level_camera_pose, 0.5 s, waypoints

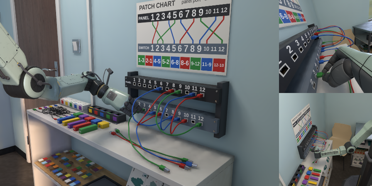R -4 292 1033, 69 62 37, 48 0 -88, 0, tips 14 49 147, 22 66 151, 8 54 76, -14 51 68. Base. Camera 411, 0 20 98, 100 0 0
R499573508569562537548500412000t500500500i500500500m500500500r500500500 B500500500

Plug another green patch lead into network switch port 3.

R500573509569562538548501412000t507509495i503487492m500499504r500498505
